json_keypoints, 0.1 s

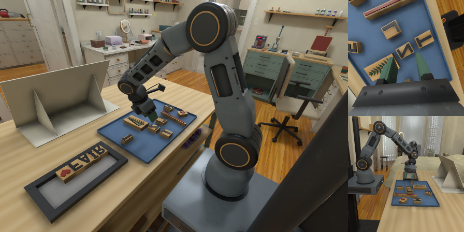R 443 -46 941, -15 -41 -90, -97 25 5, 44. Base. Camera 29 413 1351, 45 -71 -55, -81 -58 8
{"arm": {"points": [461.0, 2.8, 1049.1, 473.5, -53.8, 939.3, 411.9, -38.2, 942.7]}, "base": [0.0, 0.0, 0.000]}

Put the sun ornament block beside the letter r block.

{"arm": {"points": [453.5, -66.9, 1048.6, 462.5, -125.2, 939.4, 402.6, -103.7, 941.5]}, "base": [0.1, 0.0, 0.000]}
